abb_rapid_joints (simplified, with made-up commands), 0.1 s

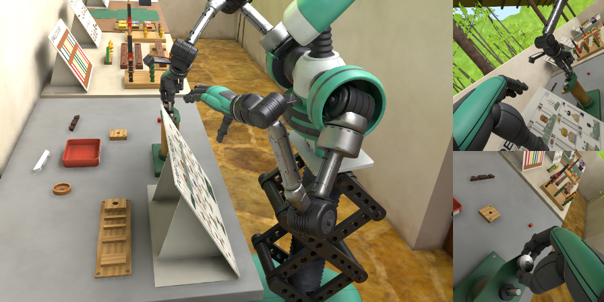R joints 144 23 -132 106 104 -92 141, 475 -165 1010, -1 1 -100, 21 -98 -1, 22, tips 17 27 124, 25 64 125, 6 64 124, -9 40 62, -21 39 56. L joints 30 27 25 129 92 -94 -20, 410 207 1117, 31 -52 -80, -41 68 -60, 96, tips 15 12 123, 21 -106 124, 4 -106 125, -13 -107 122, -28 -104 102. Torso joints 230. Base. Camera 584 1169 1536, -20 -86 -46, -98 19 7
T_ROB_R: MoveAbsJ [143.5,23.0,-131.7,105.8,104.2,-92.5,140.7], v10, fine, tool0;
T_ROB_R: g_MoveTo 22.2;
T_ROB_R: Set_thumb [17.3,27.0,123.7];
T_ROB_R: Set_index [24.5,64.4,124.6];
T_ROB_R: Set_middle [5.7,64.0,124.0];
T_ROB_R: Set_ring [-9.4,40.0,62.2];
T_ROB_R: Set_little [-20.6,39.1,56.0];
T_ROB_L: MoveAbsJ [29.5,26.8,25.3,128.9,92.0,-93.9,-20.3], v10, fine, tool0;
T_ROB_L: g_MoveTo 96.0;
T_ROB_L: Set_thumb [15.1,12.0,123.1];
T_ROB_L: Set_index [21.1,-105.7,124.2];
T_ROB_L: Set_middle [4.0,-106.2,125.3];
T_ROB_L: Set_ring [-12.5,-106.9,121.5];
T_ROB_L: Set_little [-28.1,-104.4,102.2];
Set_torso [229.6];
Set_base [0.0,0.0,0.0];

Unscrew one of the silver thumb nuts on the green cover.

T_ROB_R: MoveAbsJ [142.6,35.2,-126.5,117.7,86.9,-87.1,121.9], v500, fine, tool0;
T_ROB_R: g_MoveTo 7.8;
T_ROB_R: Set_thumb [18.3,64.0,107.7];
T_ROB_R: Set_index [20.5,45.4,117.6];
T_ROB_R: Set_middle [5.7,47.0,117.0];
T_ROB_R: Set_ring [-9.5,40.1,60.8];
T_ROB_R: Set_little [-20.2,39.3,54.6];
T_ROB_L: MoveAbsJ [29.5,26.9,25.4,129.0,92.0,-94.0,-20.2], v10, fine, tool0;
Set_base [0.0,-0.1,0.0];
